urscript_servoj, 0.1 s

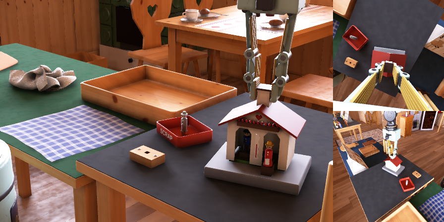R joints 16 21 110 0 49 -65, 664 -179 189, 0 0 -100, 75 -66 0, 30. Torso joints 38. Base. Camera 167 -1098 517, 28 90 -35, 96 -29 0
servoj([0.2760, 0.3709, 1.9248, 0.0009, 0.8479, -1.1271])
rq_move(212)
set_torso([0.038])
set_base([0.000, 0.000, 0.0000])

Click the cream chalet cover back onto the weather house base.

servoj([0.2761, 0.3799, 1.9341, 0.0010, 0.8285, -1.1273])
rq_move(253)
set_base([0.000, 0.000, -0.0001])
